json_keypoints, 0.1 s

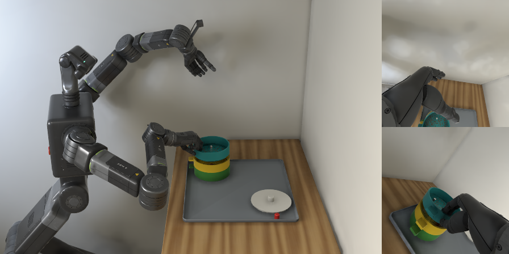R 476 -102 127, 43 10 -90, 88 16 44, 0, tips 15 39 124, 24 53 125, 7 54 125, -10 43 56, -22 42 51. L 580 66 414, 66 -20 -73, 10 -93 34, 96, tips 15 12 123, 21 -106 124, 4 -106 125, -13 -107 122, -28 -104 102. Base. Camera 112 -1762 1055, 19 88 -43, 98 -22 -3
{"right": {"points": [424.7, -113.8, 234.6, 467.4, -103.4, 122.5, 485.0, -100.1, 131.3], "thumb": [15.0, 39.0, 124.1], "index": [24.2, 53.3, 125.4], "middle": [6.8, 54.4, 125.1], "ring": [-9.9, 43.1, 55.8], "little": [-21.9, 41.9, 50.6]}, "left": {"points": [501.2, 89.0, 501.5, 586.0, 11.4, 434.0, 574.4, 119.8, 394.4], "thumb": [15.0, 12.0, 123.1], "index": [21.1, -105.7, 124.2], "middle": [4.0, -106.2, 125.3], "ring": [-12.5, -106.9, 121.5], "little": [-28.1, -104.4, 102.2]}, "base": [0.0, 0.0, 0.000]}

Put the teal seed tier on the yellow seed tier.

{"right": {"points": [425.8, -112.6, 228.8, 467.7, -103.0, 116.3, 485.5, -100.2, 125.0], "thumb": [18.8, 53.1, 119.1], "index": [22.7, 46.8, 123.4], "middle": [5.8, 46.5, 121.2], "ring": [-10.0, 43.3, 55.7], "little": [-21.5, 42.0, 50.5]}, "left": {"points": [500.9, 89.2, 501.5, 585.7, 11.6, 434.1, 574.2, 120.0, 394.5]}, "base": [-0.2, 0.1, 0.000]}
